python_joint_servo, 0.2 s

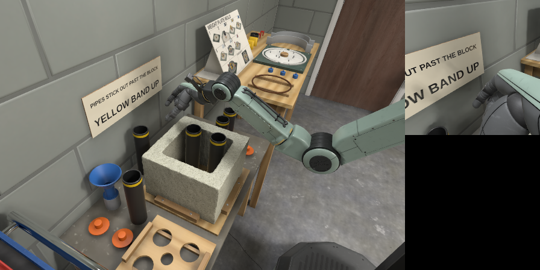R joints -4 32 87 -15 -67 73, 855 31 298, 57 39 -73, 56 -83 0, 50, tips 19 9 148, 19 103 150, 8 53 89, -13 48 80. Torso joints 557. Base. Camera 416 674 800, 33 -71 -62, -89 -46 6
arm.servo_j([-0.063, 0.567, 1.522, -0.261, -1.174, 1.282])
arm.gripper.move(0.050)
arm.move_thumb(0.019, 0.009, 0.148)
arm.move_index(0.019, 0.103, 0.150)
arm.move_middle(0.008, 0.053, 0.089)
arm.move_ring(-0.013, 0.048, 0.080)
torso.move(0.557)
base.move(0.000, 0.000, 0.000)

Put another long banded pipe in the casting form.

arm.servo_j([-0.121, 0.651, 1.305, -0.372, -1.075, 1.420])
arm.move_thumb(0.019, 0.009, 0.149)
arm.move_index(0.019, 0.104, 0.150)
arm.move_middle(0.008, 0.052, 0.089)
